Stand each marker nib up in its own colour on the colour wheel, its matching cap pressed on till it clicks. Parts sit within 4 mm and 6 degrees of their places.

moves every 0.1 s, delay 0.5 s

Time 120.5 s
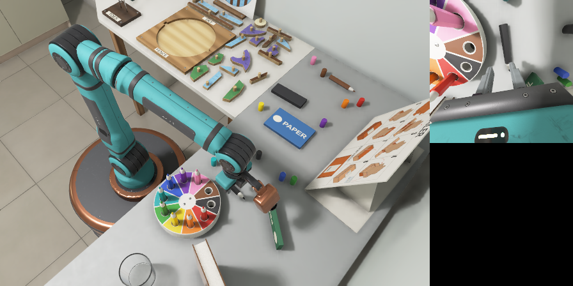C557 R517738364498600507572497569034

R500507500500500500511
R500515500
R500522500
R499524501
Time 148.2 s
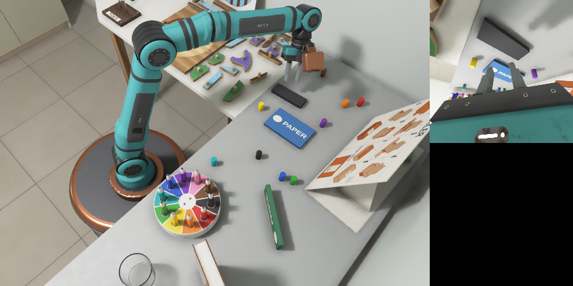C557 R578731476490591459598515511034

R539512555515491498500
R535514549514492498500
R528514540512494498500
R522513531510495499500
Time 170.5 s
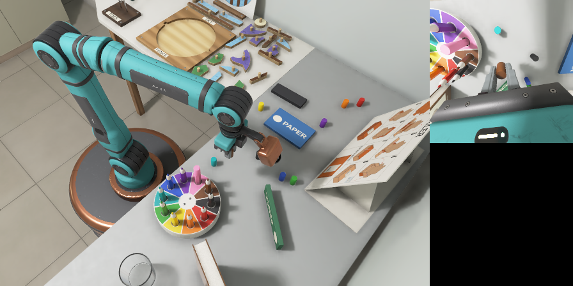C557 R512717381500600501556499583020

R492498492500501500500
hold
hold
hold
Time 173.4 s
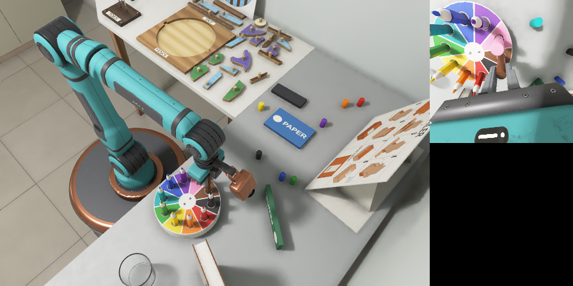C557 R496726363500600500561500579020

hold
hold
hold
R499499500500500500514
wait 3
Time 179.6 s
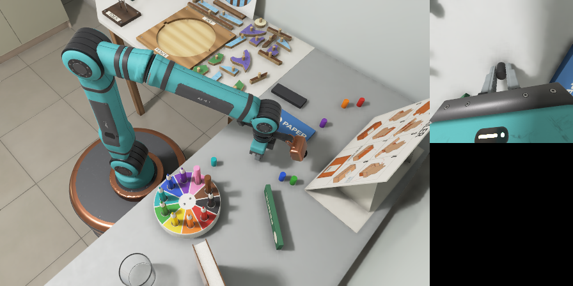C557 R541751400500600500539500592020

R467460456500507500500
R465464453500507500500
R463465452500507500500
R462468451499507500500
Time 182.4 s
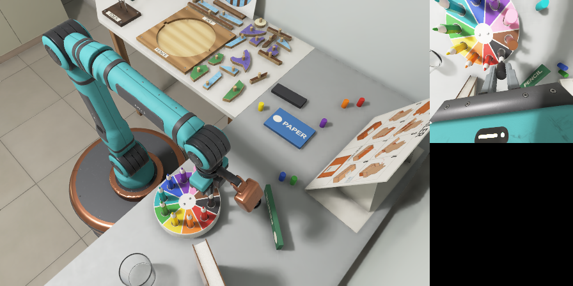C557 R499715351500600500561500579020

R499516501
R499518501
R499518501
R499516501
R499513501
R499512501
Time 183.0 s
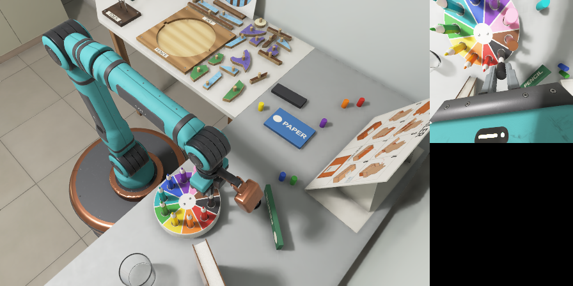C557 R499717351500600500561500579020

R499512501
hold
hold
R500503500
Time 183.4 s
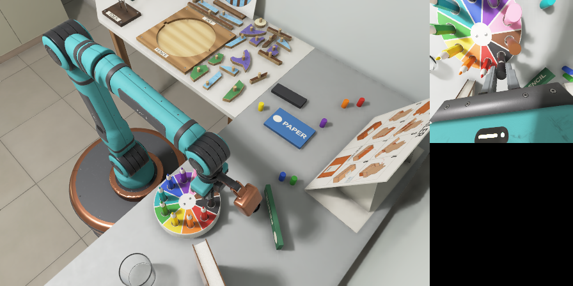C557 R499723351500600500561500579020

R500500500
R500499500
hold
hold
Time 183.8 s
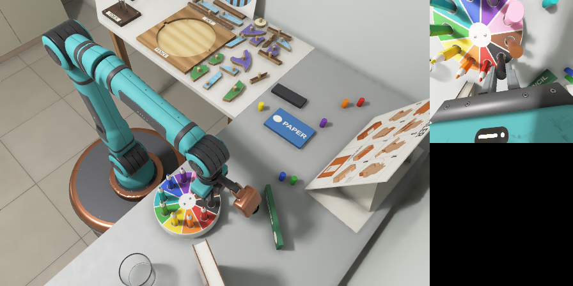C557 R499726351501600500561500579020

hold
R499499501500500500514
hold
hold
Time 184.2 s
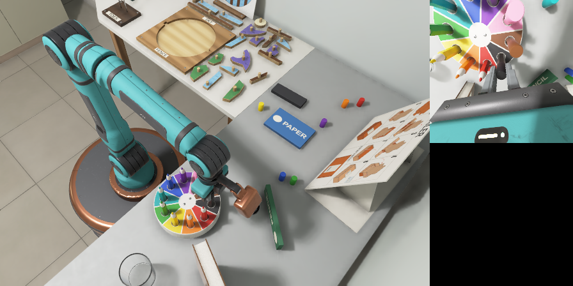C557 R499726351500600500561500579020

hold
R499496501
R499490501
R500481501
R501470501
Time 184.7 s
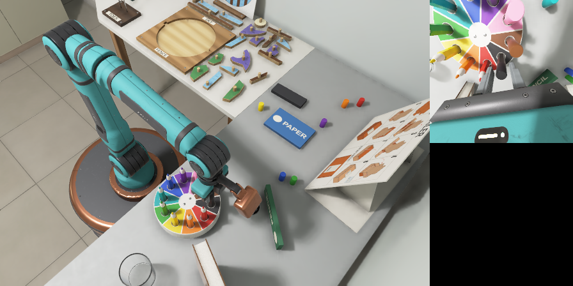C557 R499726351500600500561500579034

R506464506500499500500
R516464513500497500500
R529470523500495500500
R541478532500493500500
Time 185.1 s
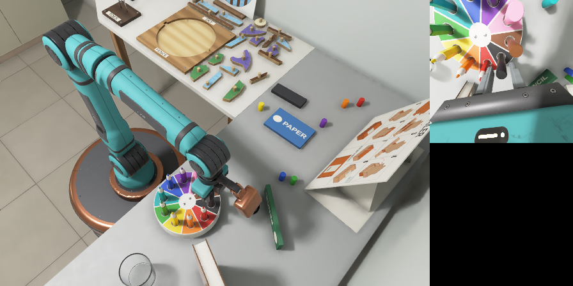C557 R499725351500600500561500579034

R550486539500492500500
R554492543500492500500
R556498544500492500500
R556501545500491499500
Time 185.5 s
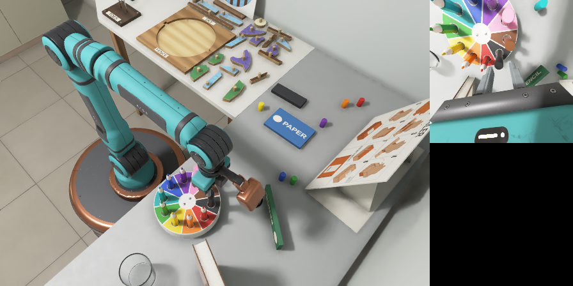C557 R501715352500600500560500580034

R556504545501491499500
R556505545501491499500
R557507545501491500500
R557507545501491500500
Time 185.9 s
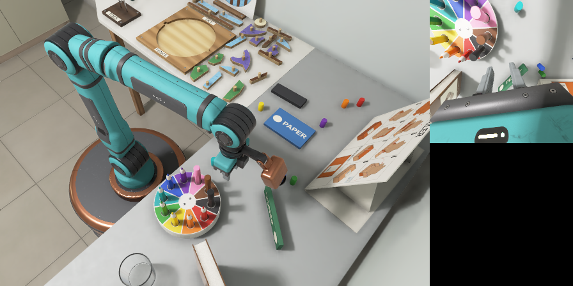C557 R516709363500600500554500584034

R557508545501492499500
R556509544501492499500
R556510544500492499500
R556510544500491499500
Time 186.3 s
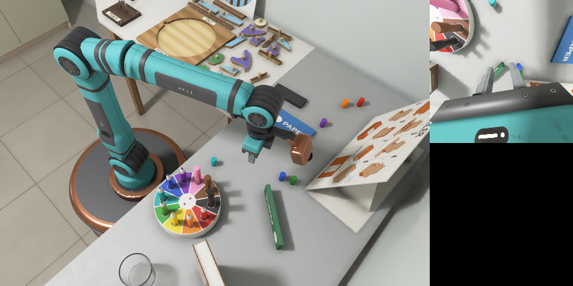C557 R534710378500600500545500589034

R557510544500491499500
R556511543501491500500
R556512543501492500500
R556512543501492500500
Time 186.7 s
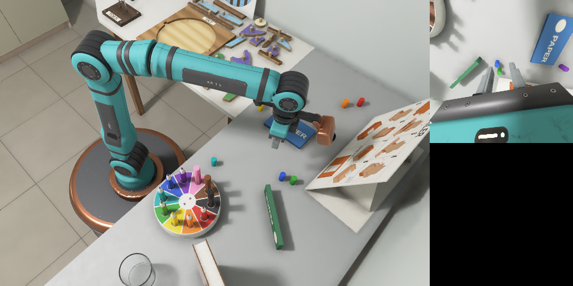C557 R553713392500600500536500593034

R556512543501492499500
R555512543501491499500
R555512542500491499500
R555513542500491499500
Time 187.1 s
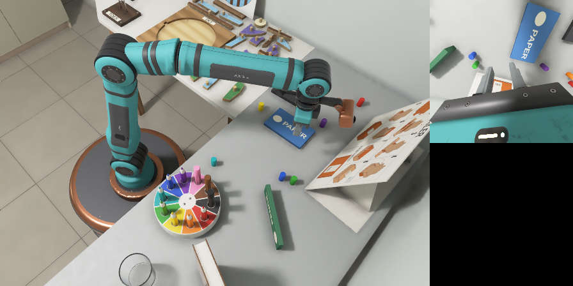C557 R572716407500600500526500597034

R556514542500492500500
R556515542501492500500
R556515541501492500500
R555516540501492499500
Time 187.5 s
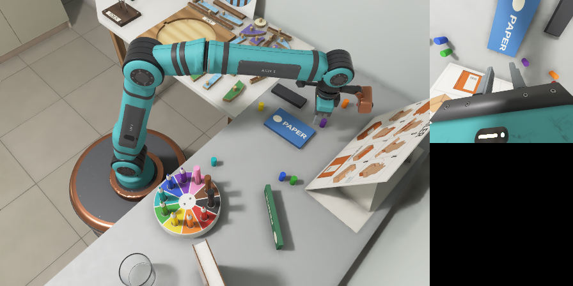C557 R591721421500600500517500599034

R555517540500492499500
R555518540500492499500
R553519538500492500500
R549519534500493500500
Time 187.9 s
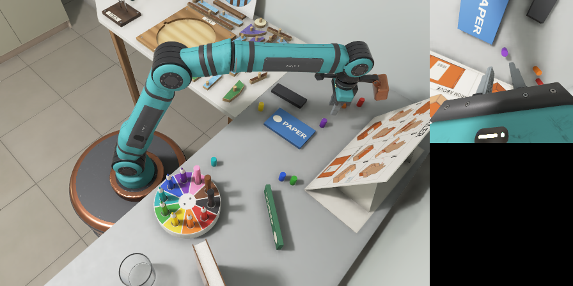C557 R610726435500600500507500600034

R542517529500494500500
R534514524500495499500
R526510517501496499500
R517507511
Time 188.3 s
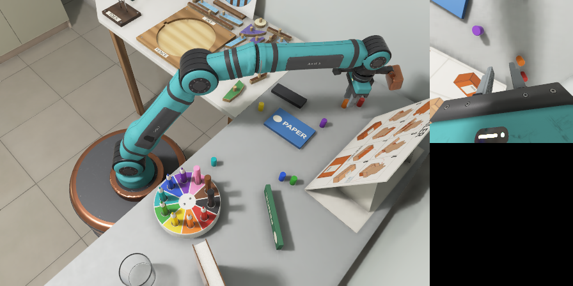C557 R628731449500600500497500600034

R510503507
hold
hold
R499499500
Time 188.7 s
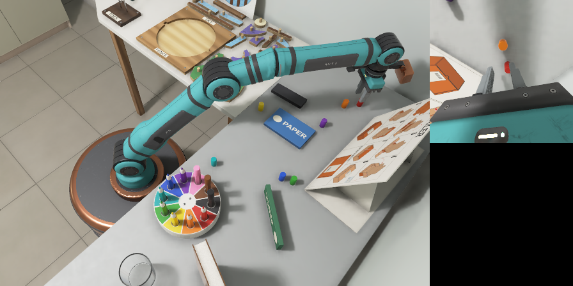C557 R644738459500600500490500599034

hold
hold
hold
hold
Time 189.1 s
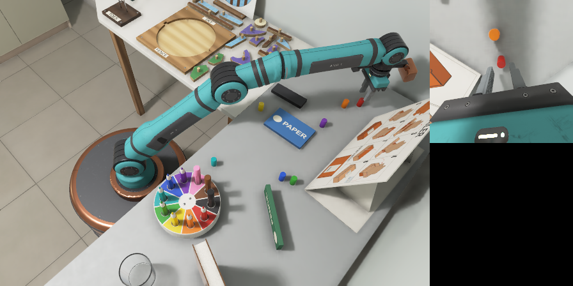C557 R648740462500600500488500599034

R499497499
R498497498
hold
hold
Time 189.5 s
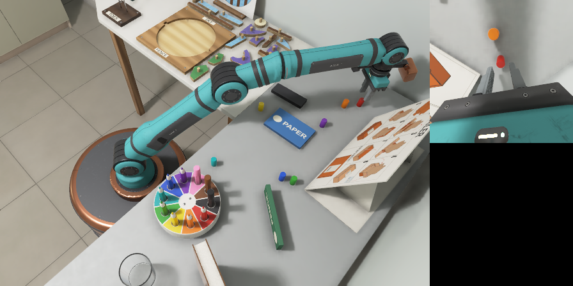C557 R649740463500600500488500599034

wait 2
R499507500
R499515500
R499523500
R499524499
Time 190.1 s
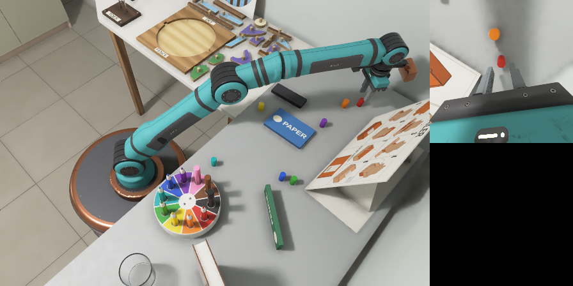C557 R648740462500600500488500599034

R499521499
R498516499499500500500
R499509500
hold
hold
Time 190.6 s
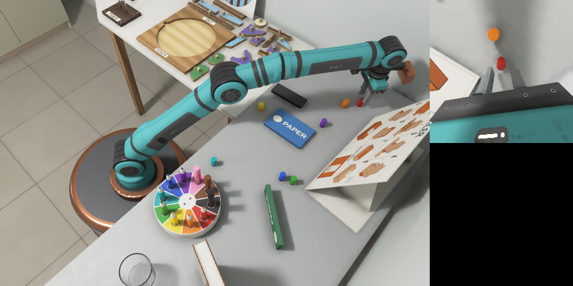C557 R649744462500600500488500599034

hold
hold
R498498499500500500466
hold
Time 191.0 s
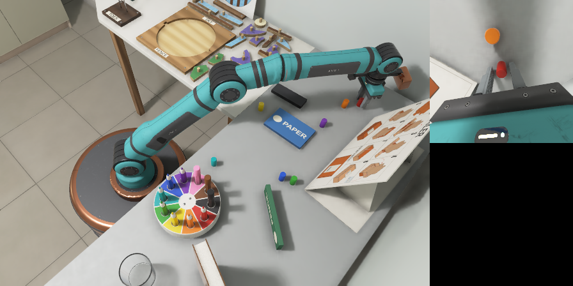C557 R649751462500600500488500599034

hold
hold
hold
hold
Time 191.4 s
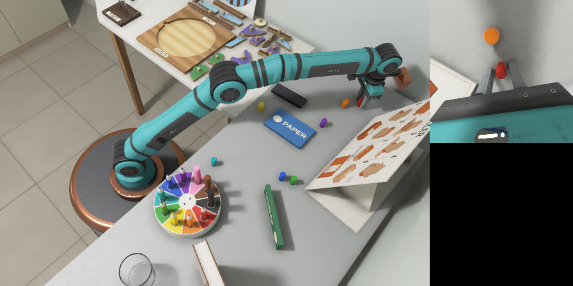C557 R649751462500600500488500599030

R499495500
R499490500
R497482498
R493473494
R485467486500502500500
R474464475500504500500
R463466466500506500500
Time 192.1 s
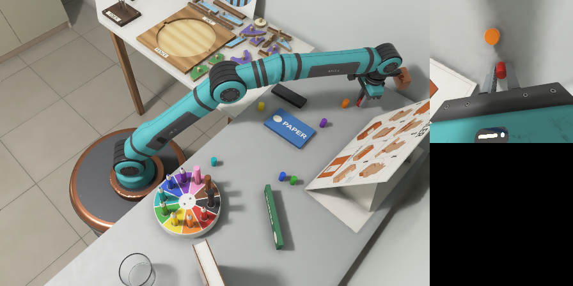C557 R649751462500600499488501599020

R456468459500506499500
R452472456500507499500
R450475454500507500500
R450478453500507500500
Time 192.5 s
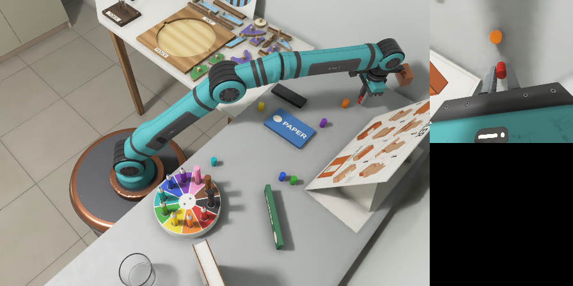C557 R647744461500600499488501599020

R449480453500507500500
R449482453500507500500
R448483453500508500500
R448484453499508500500
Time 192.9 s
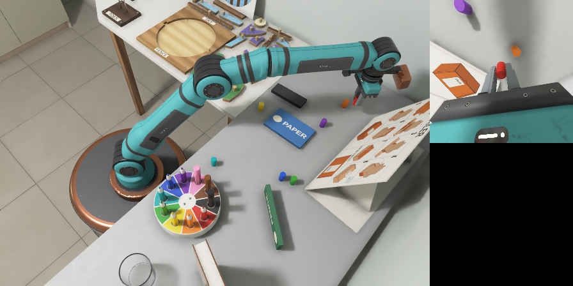C557 R634734449500600500495500600020

R447484453499508500500
R447485453499507500500
R447485452500507500500
R448486453500507500500
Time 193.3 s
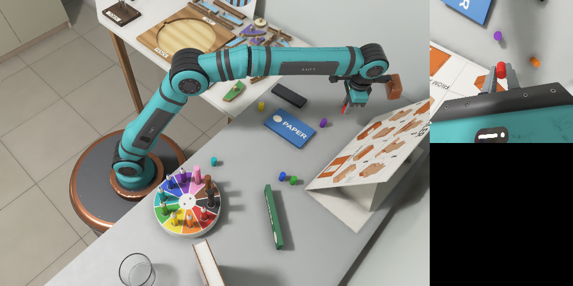C557 R618728433501600500503500600020

R448486453500508500500
R447487453499508500500
R447487453499508500500
R446488453499507500500
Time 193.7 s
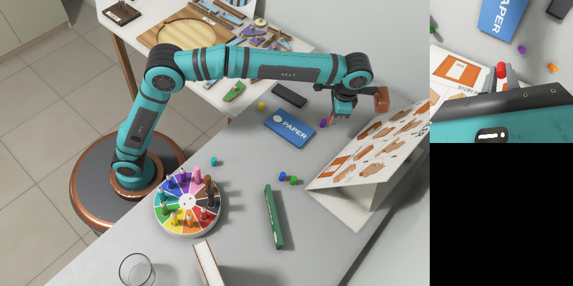C557 R601723418501600499512500599020

R446488454500507500500
R446489454500507501500
R446489454499508501500
R446489455499508501500
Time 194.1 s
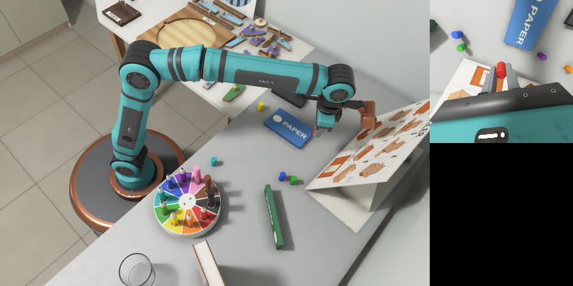C557 R585719402501600500521500598020

R445490455499508500500
R445491456500508500500
R444491456500508500500
R444492457500508500500
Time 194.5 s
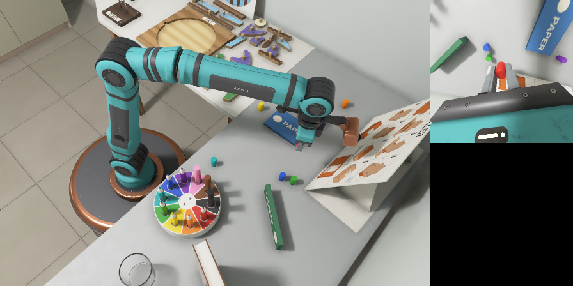C557 R567715387501600500529500596020

R443493458499508500500
R442495460499508501500
R441497461499508501500
R440499463500508501500
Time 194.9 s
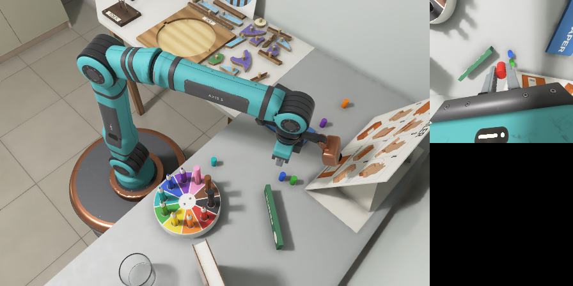C557 R550712372501600499538500593020

R439501466500508500500
R440503470500508500500
R443505475500508500500
R450507480500507501500
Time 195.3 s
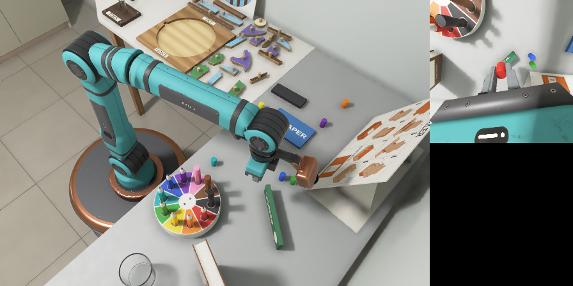C557 R531710357501600499546500589020

R458508486500505501500
R468507491500504501500
R477505495
R486503498
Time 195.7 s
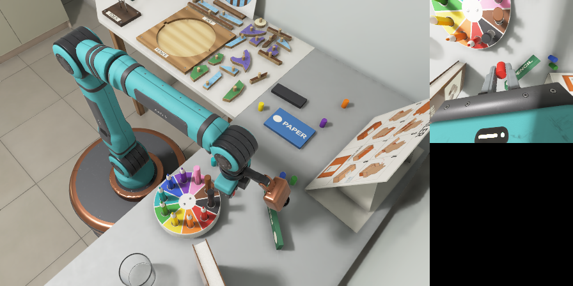C557 R512711346501600500554499584020

R493501499500501500500
hold
hold
hold
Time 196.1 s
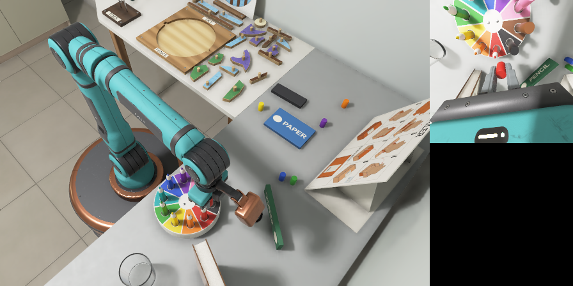C557 R497714340500600500560499580020

hold
hold
R500500503
hold
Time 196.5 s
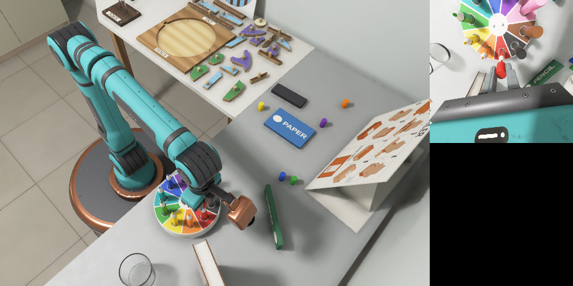C557 R494715339500600501561499579020

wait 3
R499501501
R499505501
R499511501499500500500
R500516500
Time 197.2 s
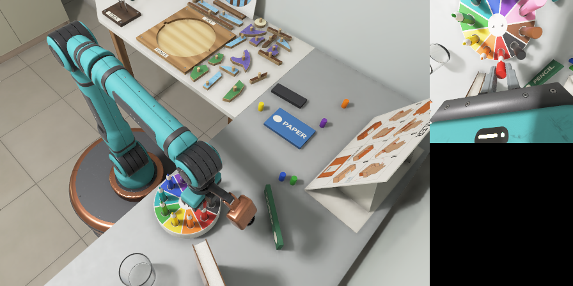C557 R494715340500600501561499579020

R500518500
R499518501
R499516501
R499513501500500500500
R499512501
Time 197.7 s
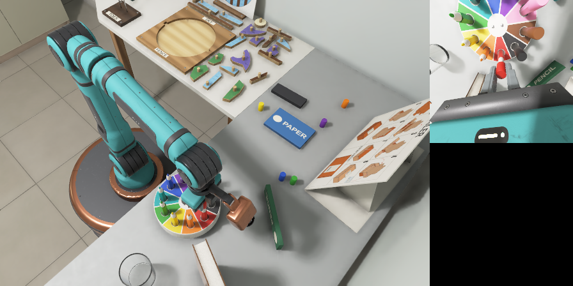C557 R494717340500600500561500579020

R500511501
R500508501
hold
R500502500
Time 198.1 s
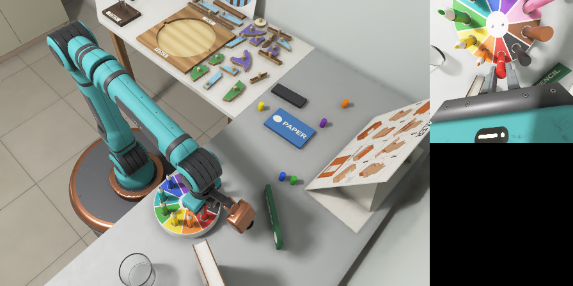C557 R494723339500600500561500579020

R500499500
R500498500
hold
hold
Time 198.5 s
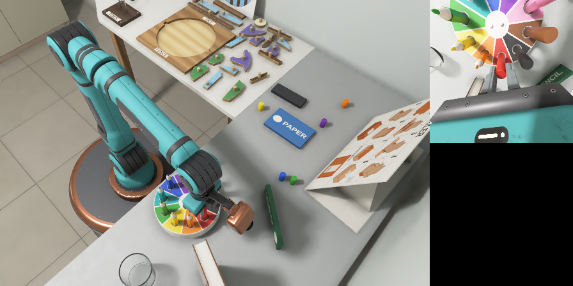C557 R494726340500600500561500579020

hold
R499498501500500500514
hold
hold
hold
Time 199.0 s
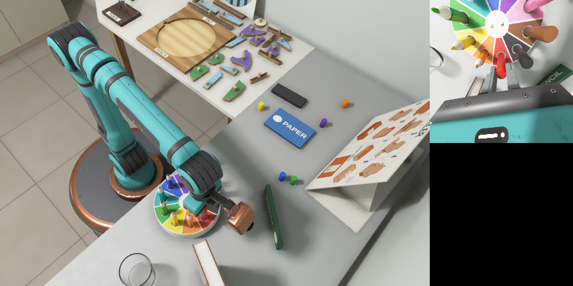C557 R494725339500600500561500579020

R499496501
R499491501
R500481501
R501469502
R506463506500499500500
R514463513500498500500
